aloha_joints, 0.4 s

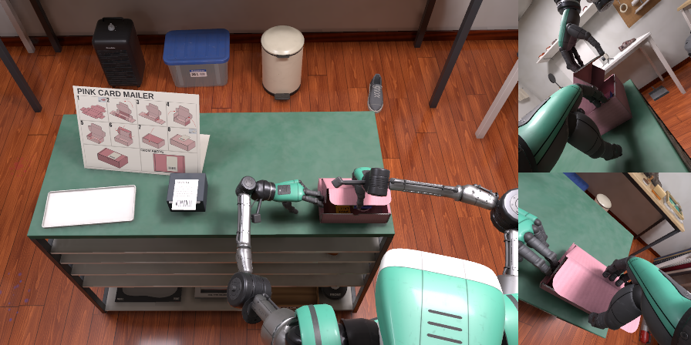R joints 105 25 -95 99 67 -82 82, 522 -3 996, -10 1 -100, 99 -9 -10, 69, tips 15 7 125, 21 90 125, 4 92 125, -13 87 122, -27 88 110. L joints 51 27 -26 58 108 -90 -86, 549 140 891, -3 -55 -83, 5 83 -55, 79, tips 15 -1 124, 24 -95 125, 6 -94 125, -10 -40 66, -22 -39 59. Torso joints 252. Base. Camera -192 322 2237, 55 -2 -83, -7 -100 -2
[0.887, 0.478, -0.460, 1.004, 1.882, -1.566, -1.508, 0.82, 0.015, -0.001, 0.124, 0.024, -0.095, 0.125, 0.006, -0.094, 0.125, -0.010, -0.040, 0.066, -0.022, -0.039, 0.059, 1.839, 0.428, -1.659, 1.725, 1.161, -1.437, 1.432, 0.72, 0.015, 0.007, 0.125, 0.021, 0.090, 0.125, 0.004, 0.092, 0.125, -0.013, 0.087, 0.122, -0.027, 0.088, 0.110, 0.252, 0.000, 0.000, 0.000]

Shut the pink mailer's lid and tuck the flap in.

[0.893, 0.475, -0.475, 0.988, 1.861, -1.562, -1.507, 0.66, 0.015, -0.001, 0.124, 0.024, -0.094, 0.125, 0.006, -0.077, 0.124, -0.010, -0.040, 0.066, -0.021, -0.039, 0.058, 1.830, 0.429, -1.687, 1.752, 1.082, -1.417, 1.477, 0.60, 0.015, 0.014, 0.125, 0.021, 0.086, 0.126, 0.004, 0.088, 0.125, -0.012, 0.086, 0.121, -0.027, 0.086, 0.109, 0.252, 0.000, 0.000, 0.000]
